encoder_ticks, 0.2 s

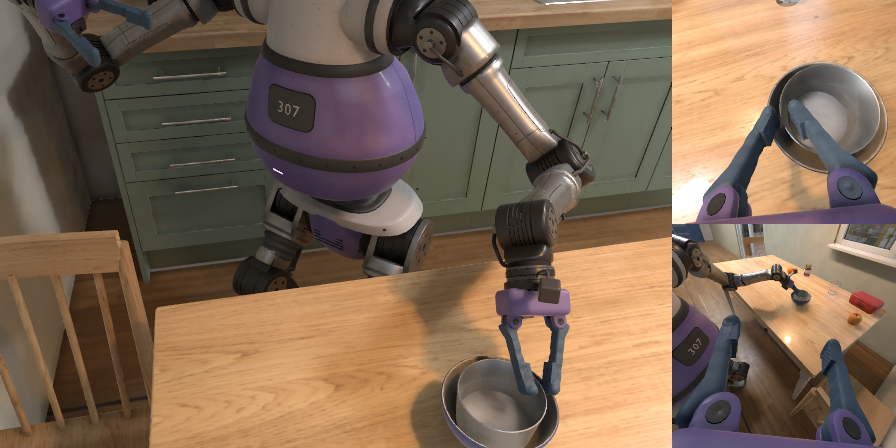R joints 58 30 -23 101 -66 84 -22, 459 -96 388, -11 94 -31, 98 5 -19, 100. L joints -10 49 22 106 -155 66 45, 472 625 86, 62 43 -65, 65 -75 13, 14. Torso joints 185. Camera 1017 657 711, -67 -43 -61, -55 84 1
2711,2394,1790,3199,1296,2999,1801,100,1939,2601,2293,3257,281,2796,2556,14,185

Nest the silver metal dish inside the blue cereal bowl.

2711,2395,1791,3199,1296,2999,1801,100,1943,2618,2310,3282,299,2832,2557,28,185
